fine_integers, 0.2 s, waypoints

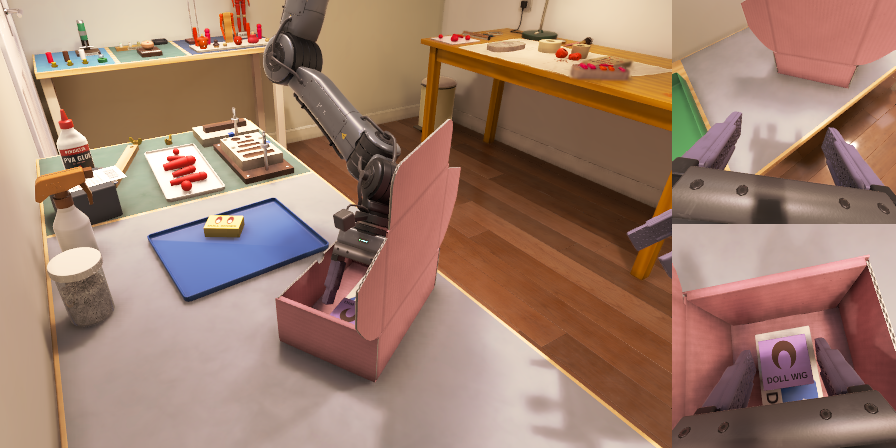R 472 -176 60, 53 -21 -83, -36 -93 0, 70. L 507 221 231, 11 -80 -59, -96 7 -27, 94. Base. Camera 1064 -110 580, -84 -13 -52, -15 99 0
47247,-17621,5970,28508,-5283,8818,6998,50717,22104,23148,15430,-18968,10580,9400,0,0,0

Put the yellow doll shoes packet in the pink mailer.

46374,-18566,10070,28567,-5204,8814,9398,50715,22080,23145,15430,-18967,10581,9400,37,55,-7
